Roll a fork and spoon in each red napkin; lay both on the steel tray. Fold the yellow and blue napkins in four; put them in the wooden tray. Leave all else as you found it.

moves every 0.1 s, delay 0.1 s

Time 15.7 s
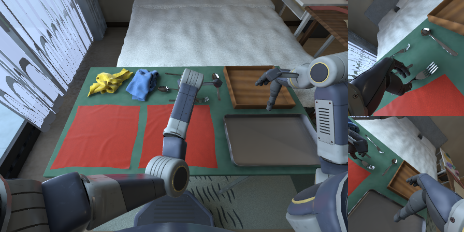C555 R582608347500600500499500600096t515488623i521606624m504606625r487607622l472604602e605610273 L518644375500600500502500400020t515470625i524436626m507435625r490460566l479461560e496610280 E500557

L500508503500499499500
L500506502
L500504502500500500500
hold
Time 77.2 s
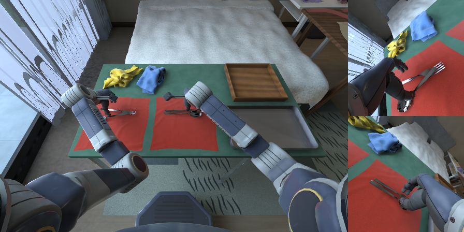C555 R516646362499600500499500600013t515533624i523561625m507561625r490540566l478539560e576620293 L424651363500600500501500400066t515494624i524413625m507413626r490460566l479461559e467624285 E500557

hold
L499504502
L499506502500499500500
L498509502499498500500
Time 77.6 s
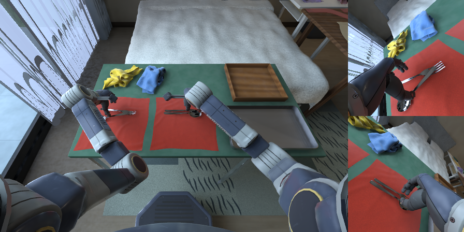C555 R516646362499600500499500600013t515533624i523561625m507561625r490540566l478539560e576620293 L424652362500600500501500400066t515494624i524413625m507413626r490460566l479461559e467625284 E500557

L498511502
L497513502499498500500
L497514502499498500500
L497513501499498500500
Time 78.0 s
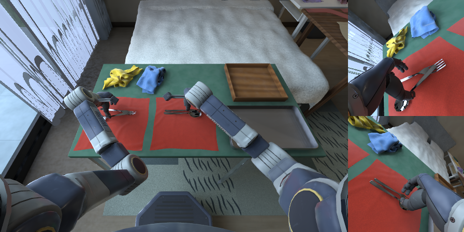C555 R516646362499600500499500600013t515533624i523561625m507561625r490540566l478539560e576620293 L423656362500600499504499400066t515494624i524413625m507413626r490460566l479461559e467625283 E500557

L497511501500498500500
L498509502500498500500
L499507503
L499505502
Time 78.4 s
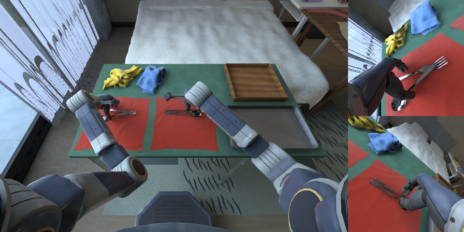C555 R516646362500600500499500600013t515533624i523561625m507561625r490540566l478539560e576620293 L423659362500600499506499400066t515494624i524413625m507413626r490460566l479461559e467626282 E500557

hold
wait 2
Lt500491500i500509500m500508500
L499503503t500488500i500512500m500512500
L499503503499501499500t500488500i500512500m500512500
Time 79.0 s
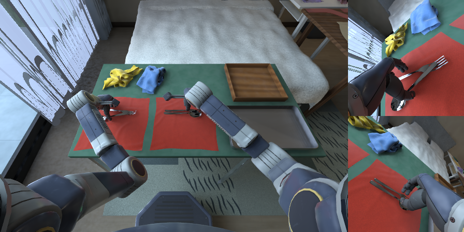C555 R516646362499600500499500600013t515533624i523561625m507561625r490540566l478539560e576620293 L422660362500600499506499400058t515490624i524418625m507417626r490460566l479461559e467626282 E500557

L500502503t500490500i500512500m500513500
L500502503500501500500t500490500i500512500m500513500
L500503503500501500500t500491500i500505500m500506500
L499503503500501500500t500495500i500502500m500502499
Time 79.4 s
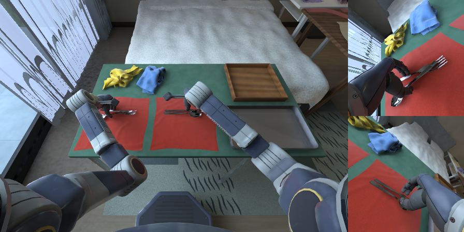C555 R516646362500600500499500600013t515533624i523561625m507561625r490540566l478539560e576620292 L422660363500600498504498400028t515477624i524433626m507433626r490460566l479461559e466626283 E500557

L499503503500501500500t500497499i499504499m500504499
L499503503t500498500i500503500m500503500
L500502503499501499500t500498500i500501500m500501500
L500502503t501493499i500502500m499502499r500500498l500500498
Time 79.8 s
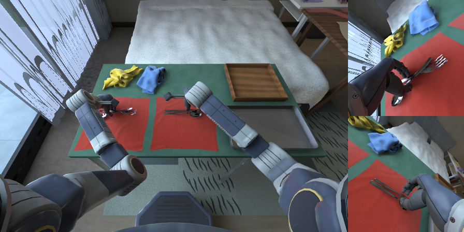C555 R516646362499600500499500600013t515533624i523561625m507561625r490540566l478539560e576620293 L422660363500600498503498400021t515472624i524436625m507436625r490460566l479461559e466625284 E500557

L499503503500501500500t500499500i500501500m500501500r500500501l500500501
Lt500496499i500503499m500503499r500500499l500500499
Lt499502500i500499500m500499500r500500501l500500501
hold
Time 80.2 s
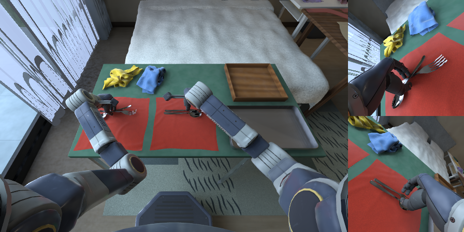C555 R516646362500600500499500600013t515533624i523561625m507561625r490540566l478539560e576620293 L422660363500600498501498400015t515468624i524438625m506438624r490460565l479461559e466625284 E500557

Lt500502501m500498501
hold
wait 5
L499502502500498500500
L499501502500495500500
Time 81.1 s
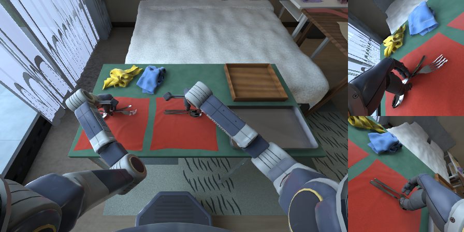C555 R516646362499600500499500600013t515533624i523561625m507561625r490540566l478539560e576620293 L422660363500600498502498400019t515470625i524436625m506436625r490460566l479461559e466625284 E500557

L499501501500493500500
L499501501501491500500
L498500501501488500500e507506482
L498499501501486500500
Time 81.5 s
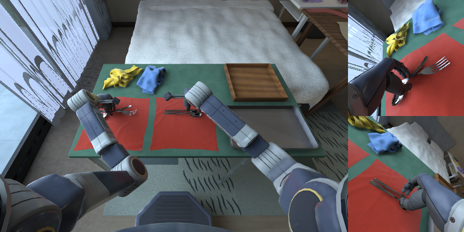C555 R516646362500600500499500600013t515533624i523561625m507561625r490540566l478539560e576620293 L422659363500600499513499401019t515470625i524436625m506436625r490460566l479461559e468626282 E500557

L499500501500486500500
L498501501500487500500
L498502502500488500500
L498502502499489500500
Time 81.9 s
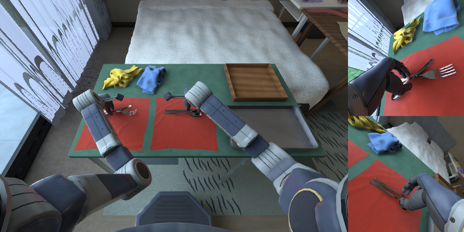C555 R516646362499600500499500600013t515533624i523561625m507561625r490540566l478539560e576620293 L421658363500600500533500406019t515470625i524436625m506436625r490460566l479461559e471626280 E500557

L499502502499492500500
L499502501500494500500
hold
hold
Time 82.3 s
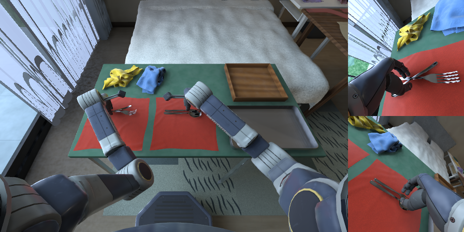C555 R516646362499600500499500600013t515533624i523561625m507561625r490540566l478539560e576620293 L421658362500600500543500410019t515470625i524436625m506436625r490460566l479461559e472625280 E500557

hold
Lt500494500i500504500m500505500
hold
Lt500494500i500504500m500505500
Lt500495500i500505500m500505500
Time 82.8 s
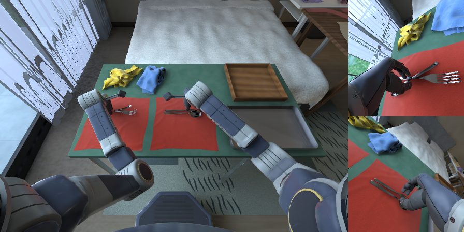C555 R516646362499600500499500600013t515533624i523561625m507561625r490540566l478539560e576620293 L421658362500600500543500410010t515465625i524440625m506440625r490460566l479461559e472625280 E500557

Lt500495500m500505500
Lt500495500i500505500m500505500
Lt500495500i500505500m500505500
Lt500498500i500505500m500502500
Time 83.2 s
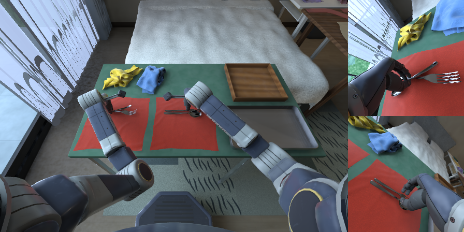C555 R516646362499600500499500600013t515533624i523561625m507561625r490540566l478539560e576620293 L421658362500600500543500410000t515460625i524445625m506446626r490460566l479461559e472625280 E500557

Lt500496498i500501499m500502498
Lt500492497i499501499m499504498r500500498l500500499
Lm499504498r500500497l500500497
Lt501493498
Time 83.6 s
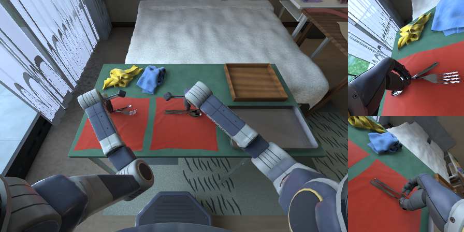C555 R516646362499600500499500600013t515533624i523561625m507561625r490540566l478539560e576620293 L421657363500600500543500410000t515457624i523447625m506447625r490460565l479461559e472625280 E500557

Lt501494498i500502499r500500497l501500497
Ll501499498
Lr500499498
Ll500499499
Lr499499499
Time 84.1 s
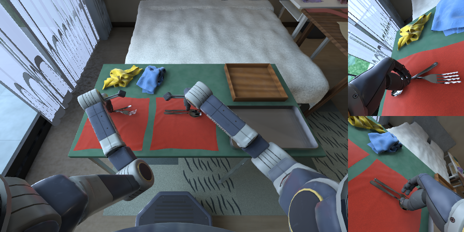C555 R516646362499600500499500600013t515533624i523561625m507561625r490540566l478539560e576620293 L421657363500600500543500410000t515456624i524447625m506447625r490459560l479460555e472625280 E500557

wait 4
Lt501496499
Lt500501499i500498500m500499499r500500501l500500501
Lt500509500i501493500m501493500r500501504l501502503
Lt500513501i500490501m501490501r500501505l500502503
Lt500513501m500491501r500500504l500501504
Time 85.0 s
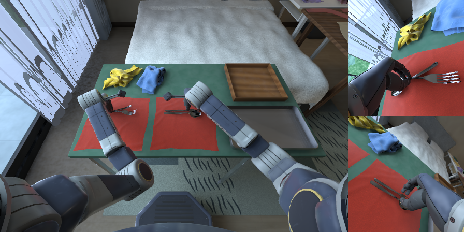C555 R516646362499600500499500600013t515533624i523561625m507561625r490540566l478539560e576620293 L421658362500600500543500410002t515460623i524443625m506443625r490460563l479461557e472625280 E500557

Lt500507500m500495500r500500502l500500502
Lt500502500
hold
hold
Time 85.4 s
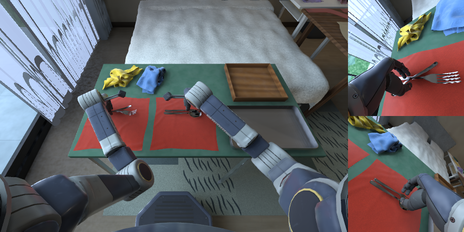C555 R516646362499600500499500600013t515533624i523561625m507561625r490540566l478539560e576620293 L421658362500600500543500410018t515470624i524437626m506436625r490460566l478461559e472625280 E500557

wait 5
L499504502
L498504502499499500500
L498505501
L498505501500498499500
L498505501
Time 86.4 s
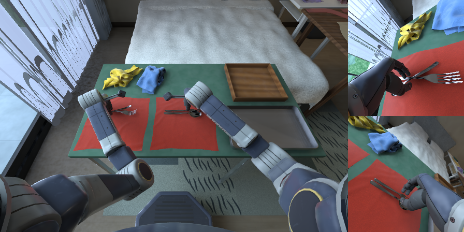C555 R516646362499600500499500600013t515533624i523561625m507561625r490540566l478539560e576620293 L421658362500600500544500410018t515470624i524437626m506436625r490460566l478461559e472625280 E500557

L498504501
hold
L499503502
hold
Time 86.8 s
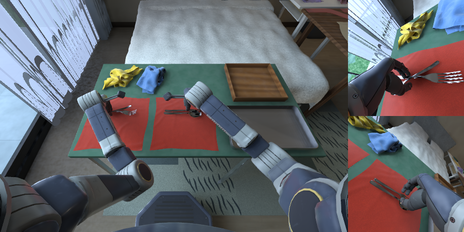C555 R516646362499600500499500600013t515533624i523561625m507561625r490540566l478539560e576620293 L420659362501600500545500411018t515470624i524437626m506436625r490460566l478461559e472625280 E500557

hold
Lt500495500i500506500m500505500
hold
Lt500495500i500507499m500505500
Lt500496500i500507499m500505500
Lt500496500i500506500m500505500
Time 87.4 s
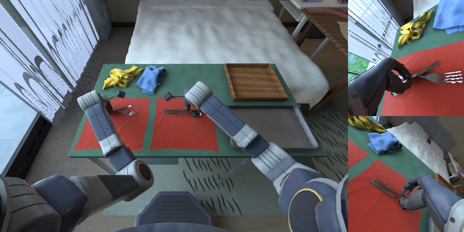C555 R516646362499600500499500600013t515533624i523561625m507561625r490540566l478539560e576620293 L420659362501600500545500411006t515464624i524444625m506443625r490460566l478461559e472625280 E500557

Lt500496500i499500500m500505500
Lt500501500i499499500m500505500
Lt500495499i499503499m500502499
Lt501490496i499506498m499503497r500499498l501499498
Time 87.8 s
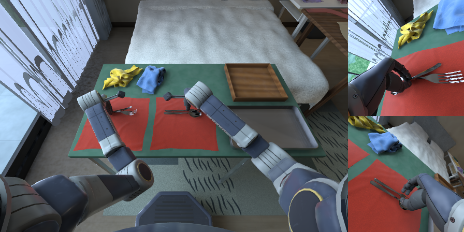C555 R516646362499600500499500600013t515533624i523561625m507561625r490540566l478539560e576620293 L420659362501600500545500411004t515464625i523445626m507446626r490460566l478461559e472625280 E500557

Lt501486495i499508498m499504497r500500497
Lr500500497l501499497
Lt501489497r500500497
Li498507497r500500497l500500498
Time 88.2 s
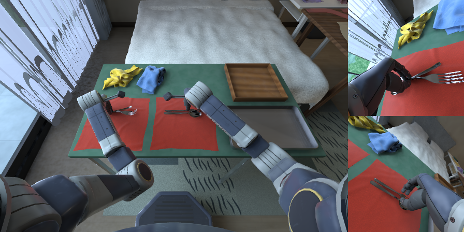C555 R516646362499600500499500600013t515533624i523561625m507561625r490540566l478539560e576620293 L420659362501600500545500411001t515462624i524447626m506446625r490460562l479460556e472625280 E500557

Lr500500497l500500498
hold
Lt502488496i499506498r500499497l500499498
hold
hold
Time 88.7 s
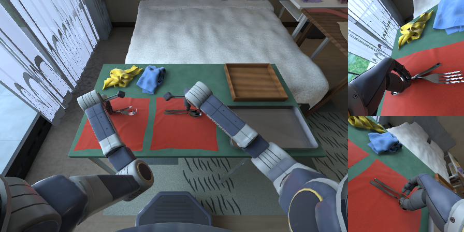C555 R516646362499600500499500600013t515533624i523561625m507561625r490540566l478539560e576620293 L420659362501600500545500411001t515462625i524447626m506446625r490459559l478460553e472625280 E500557

L500502502r500499498l500499498
L500501502499500500500
L500500502
L500499502499501501500t501492497r500499499
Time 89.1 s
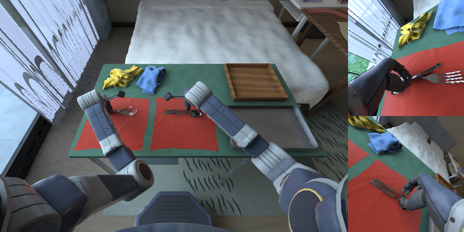C555 R516646362499600500499500600013t515533624i523561625m507561625r490540566l478539560e576620293 L420658362500600500545500411000t515460624i523449625m506446625r490458557l478458551e472625280 E500557

L500499502500502501500t500496498i499502499m500502499r500499501l501500501
L500498502500503500500t500496499i499503499r500500502
L501500501500506500500t501495499m500502500r500500501
L502501501500509500500t501493498i499504498m500502499
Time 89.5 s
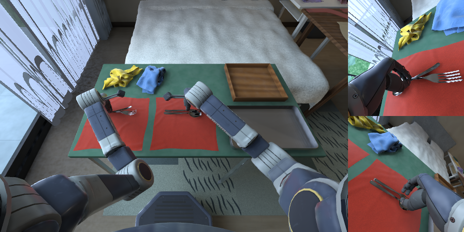C555 R516646362499600500499500600013t515533624i523561625m507561625r490540566l478539560e576620293 L421656362500600500541500409000t515458623i523449625m506449624r490458558l479458552e471625280 E500557

L503502501500511500500t501492497i499505498m500503499r499499499
L503502501499512500500t501492497l500500499
L503503500499512500500r500499499
L503503501500512499500r500500499e496505489
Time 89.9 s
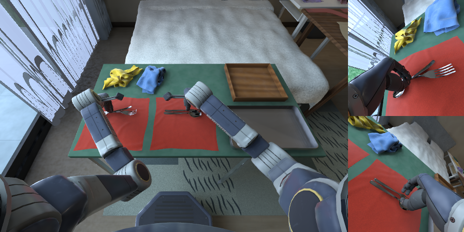C555 R516646362499600500499499600013t515533624i523561625m507561625r490540566l478539560e576620293 L422656361499600499525500403000t515457623i523450625m506449624r490457557l478458552e469626280 E500557

L503503501500511499500t501500500i500502500m500499500r500500498l500500499
L503503501500511500500r500501501l500500501
L502504501500510500500t500499500r500501502l501501502
L501504501500509500500i499502499r500501503l501501503
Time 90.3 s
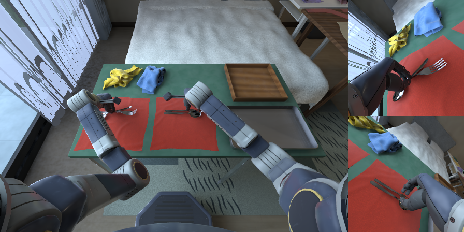C555 R516647362499600501499499600013t515533624i523561625m507561625r490540566l478539560e576620293 L424656361499600500508500400000t515459623i524450626m506448624r490458557l478458552e468626280 E500557

L501505501500506500500m500501500r500501502
L500507501r500500502
L500506502r500500501
L500506502499500499500l500500501
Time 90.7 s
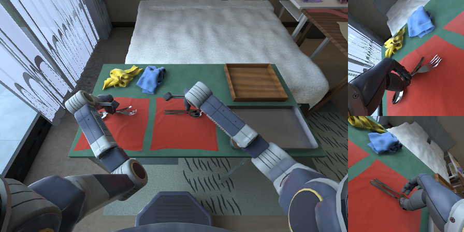C555 R516647362499600500499500600013t515533624i523561625m507561625r490540566l478539560e576620293 L424657361499600500500500400000t515459624i524450625m506449624r490458560l479459554e467627280 E500557

hold
hold
L499504502t500498499m500498501
L498503502t500508501i501492502m501489503r500501502l501501501
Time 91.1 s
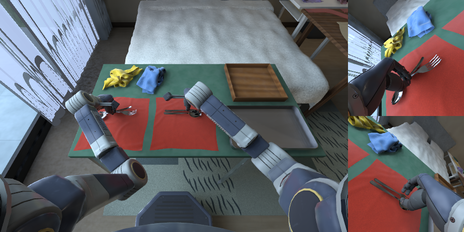C555 R516647362499600500499500600013t515533624i523561625m507561625r490540566l478539560e576620293 L424658361499600500500500400000t515459624i524450625m506450623r490458560l478459555e467627281 E500557

L497501501t500525502i503475503m501472504r500502503l500500502
L496499501t500536501i502463501m501462502r500501505l500500502
L495498502t500530499i500473499m500467500r500500504l500500502
L495497502i498482497m499478497r500500502l500500502
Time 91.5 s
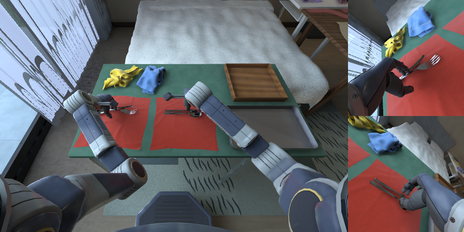C555 R516647362499600500499500600013t515533624i523561625m507561625r490540566l478539560e576620293 L423656360499600500500500400061t515491625i526417627m507414626r490460565l478460557e466626282 E500557

L495497501t500507499i498492498m499493499r500500501
L495498501500499499500m500499500l500500501
L494499502m500502501
L493499502m500502500
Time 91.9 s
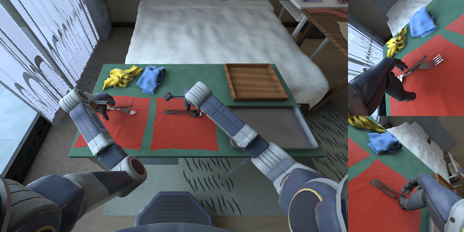C555 R516647362500600501499499600013t515533624i523561625m507561625r490540566l478539560e576620293 L421654360500600500501500400075t515498624i524409625m506407625r490460566l478460559e466626283 E500557

L493501502l501501501
L493502501
L492502501
L491502501
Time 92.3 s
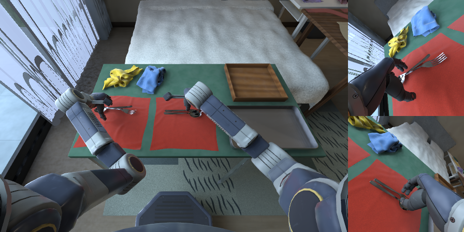C555 R516647362499600500499500600013t515533624i523561625m507561625r490540566l478539560e576620292 L418654360500600500501500400075t515498624i524409625m506409625r490460566l479461559e465625285 E500557

L492503501
L492503501
L492502502
L492502502
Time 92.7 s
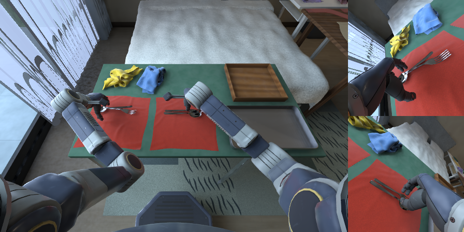C555 R516647362499600500499500600013t515533624i523561625m507561625r490540566l478539560e576620292 L415654359500600500501500400075t515498624i524409625m506409625r490460566l479461559e464625286 E500557

L492502501
L492502501
L493502502
L494503502
